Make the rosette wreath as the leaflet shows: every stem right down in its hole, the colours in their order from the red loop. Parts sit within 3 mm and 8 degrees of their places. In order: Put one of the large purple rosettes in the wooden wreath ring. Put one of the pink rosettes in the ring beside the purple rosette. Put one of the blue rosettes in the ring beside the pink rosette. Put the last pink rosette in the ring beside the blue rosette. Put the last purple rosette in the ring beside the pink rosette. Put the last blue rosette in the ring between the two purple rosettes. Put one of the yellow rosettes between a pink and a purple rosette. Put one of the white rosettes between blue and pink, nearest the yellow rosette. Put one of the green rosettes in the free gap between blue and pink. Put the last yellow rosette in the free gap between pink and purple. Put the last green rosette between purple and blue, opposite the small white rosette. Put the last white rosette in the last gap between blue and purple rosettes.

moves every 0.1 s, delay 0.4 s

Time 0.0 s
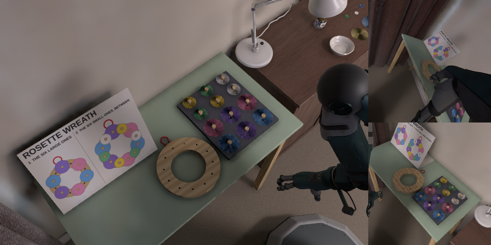C561 R585780339500600499406500533096t515488623i521606624m504606625e574650347

hold
R500502500
R500508500e500508500
R500516500e500516500
R500523500e500524500
R500526500e499527501
R500526500e499526501
R500523500e500523500
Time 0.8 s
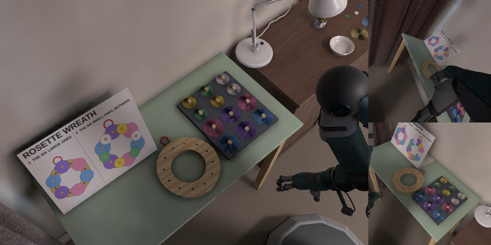C561 R585782339500600499406500533096t515488623i521606624m504606625e573651347

R500521500e500521500
R500519500e500519500
R500519500e500519500
R501519500e500520500
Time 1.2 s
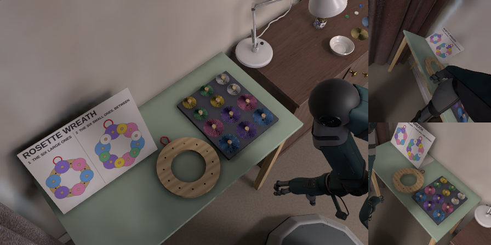C561 R585793339500600499406500533096t515488623i521606624m504606625e573662347

R501516500e501516500
R500509500e502508500
hold
hold
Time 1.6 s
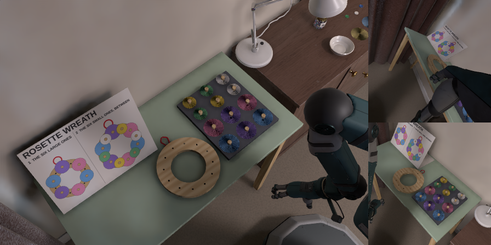C561 R585802339500600499406500533096t515488623i521606624m504606625e573670347

hold
hold
hold
B506500500
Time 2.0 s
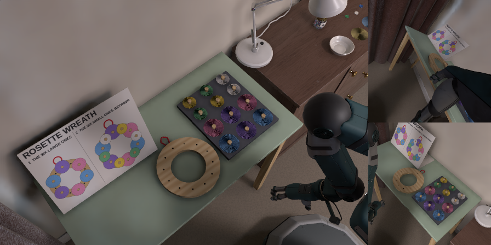C561 R585805339500600499406500533096t515488623i521606624m504606625e574675347

B520500500
B534500500
B540500500
B535500499
B521500500
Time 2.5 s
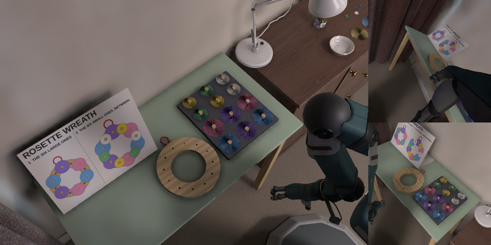C561 R585805339500600499406500533096t515488623i521606624m504606625e573675347

hold
R502499498
hold
hold
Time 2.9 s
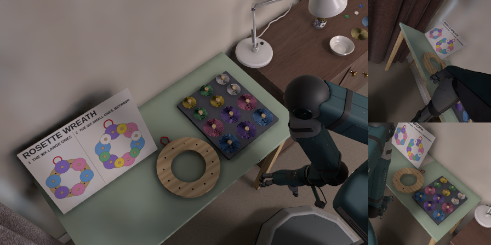C561 R576805352500600499406500533096t515488623i521606624m504606625e565675359

hold
hold
hold
Rm500498500
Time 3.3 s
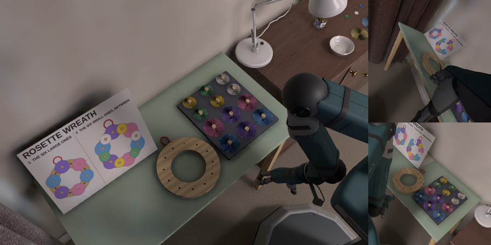C561 R575805352500600499406500533096t515488623i521606624m504606625e563675360

Ri498500500m500481499
Ri496500500m500456485
Ri495500500m501444462
Rm502457456
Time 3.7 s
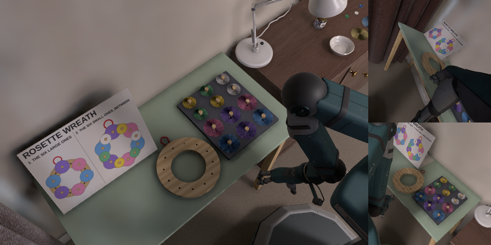C561 R575805352500600499406500533096t515488623i521606624m504606625e563675361

Ri498500500m502480467
Rm501495486
Rm501498493
Rt500501500i499499500m500500495
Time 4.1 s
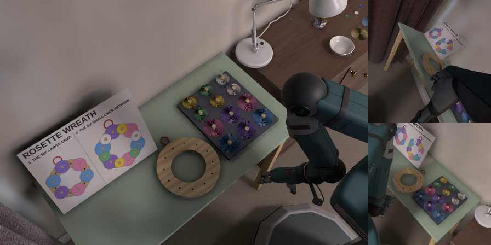C561 R575805352500600499406500533081t515488623i518606624m504563611e563675361

R500500502500501500500t500511501i499489501
R499500505499503501500t500512501
R497500510498507502500t500515501i500485501
R496500516497511504500t500513500i500487500
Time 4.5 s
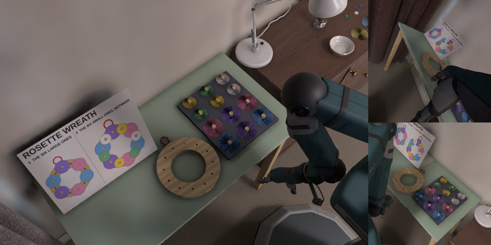C561 R575805352500600499406500533071t515488623i516605624m506543578e563675361

R494500521497514505500t500513500i500487500
R493500525496516506500t500513500i500488500
R493500528496517507500t500505500i500496500
R493500529496517507500t500515499i501486499m500500498
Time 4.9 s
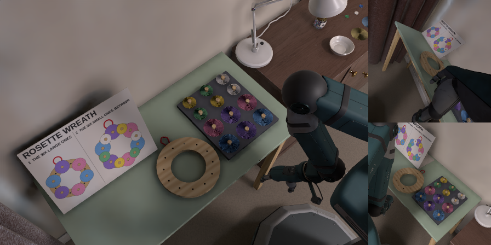C561 R575805354498600498407499538053t515500624i515593625m506543574e564675363

R493500528496516507500t500502500i500497500m500500501
R492500528496516507500t500502500m500500501
R493500528496515508500t500498500m500500501
R493500528497515508500
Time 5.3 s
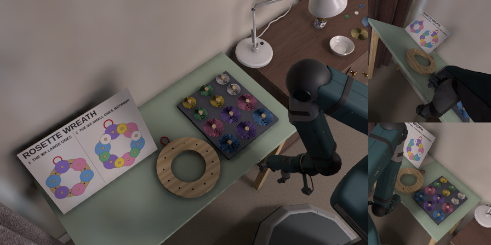C561 R571805364489599494418494558032t515514624i515578625m506543574e568675371

R493500528497514508500
R493500528496514508500
R493501528496513508500
R493501528497513508500
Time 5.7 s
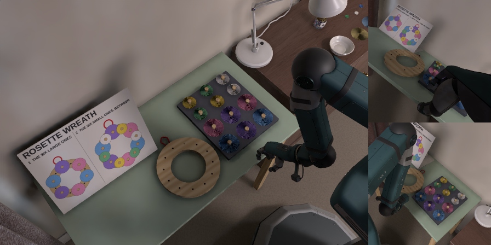C561 R567805375477597491435491575026t515518624i515575625m506543575e573676379

R493500528497512508500
R493500528497512509500
R493500528497512509500
R493501528497511509500
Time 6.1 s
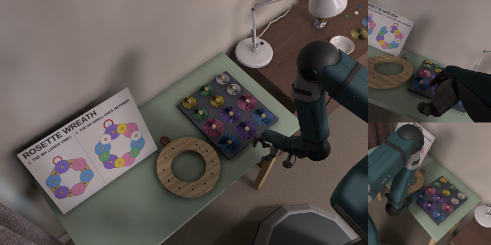C561 R564805387464593492452489587026t515518624i515575625m506543574e577677386

R493501528497510509500
R493501527497510509500
R493500527497510509500
R493500527497510509500
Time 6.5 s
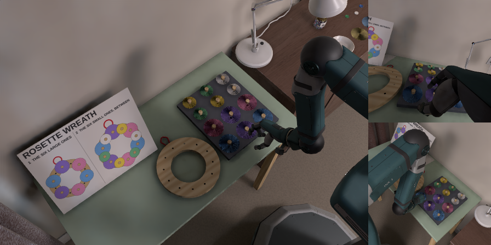C561 R560805398451587495470489595026t515518624i515575625m506543574e580678390

R493502527497509509500
R493505528497509509500
R493510528497509510500
R493516528498509510500
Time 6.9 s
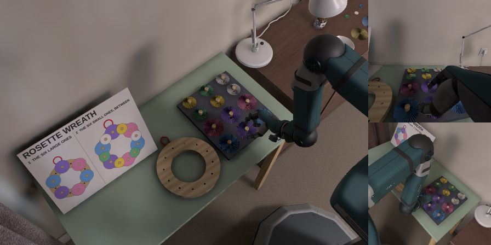C561 R556805410440580499486491599026t515518624i515575625m506543574e583681394

R493520527498508510500
R493523525498507509500
R495523521498506507500
R497522516498505506500
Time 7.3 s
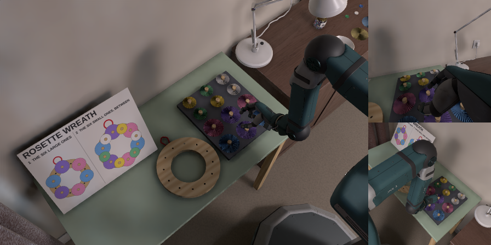C561 R552807421430571504500494600026t515518624i515575625m506543574e585686397

R499517510
R501512505
R501507502500501500500
R501503501
